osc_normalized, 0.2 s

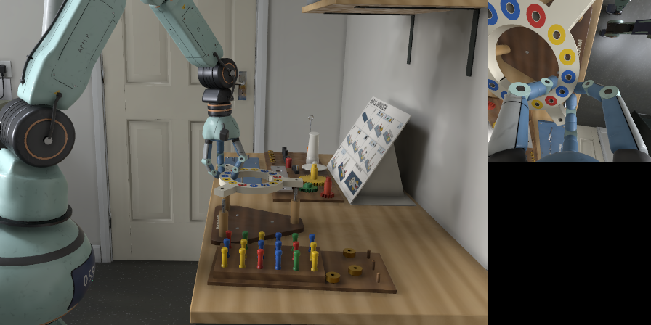R 330 256 132, 6 -3 -100, -92 40 -7, 21, tips 0 -28 147, 10 9 143, -11 10 143. Base. Camera 350 -990 485, 2 97 -25, 100 -2 2

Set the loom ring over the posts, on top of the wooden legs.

[0.000, 0.000, 0.000, 0.000, 0.000, 0.000, 0.90, -0.006, 0.002, -0.006, 0.000, 0.000, 0.000, -0.002, 0.007, 0.004, 0.000, 0.000, 0.000]
